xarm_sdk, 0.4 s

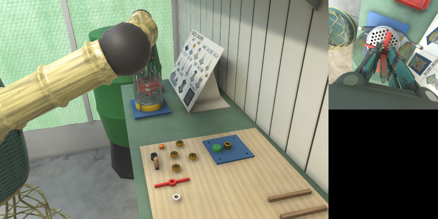R 701 131 152, 0 0 -100, 100 -10 0, 17. Base. Camera 445 -900 555, 26 84 -47, 94 -33 -6
arm.set_servo_cartesian([700.9, 130.6, 152.1, 179.9, -0.1, 84.5])
arm.set_gripper_position(132)
base.move(0.0, 0.0, 0.0)

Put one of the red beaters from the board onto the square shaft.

arm.set_servo_cartesian([700.7, 130.9, 142.3, 179.9, -0.1, 84.5])
arm.set_gripper_position(0)
